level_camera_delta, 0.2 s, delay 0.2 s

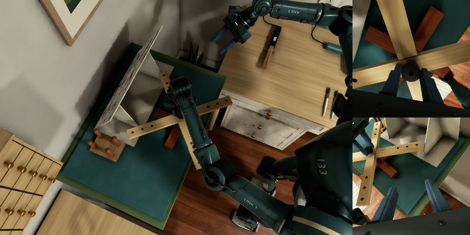R 151 900 664, -67 67 -32, -43 0 90, 51. L 2 996 414, 1 100 -2, 99 -1 -15, 33. Base. Camera 1117, -1 93 37, 100 2 0

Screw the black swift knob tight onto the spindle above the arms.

L500502500500578499490 B500500500
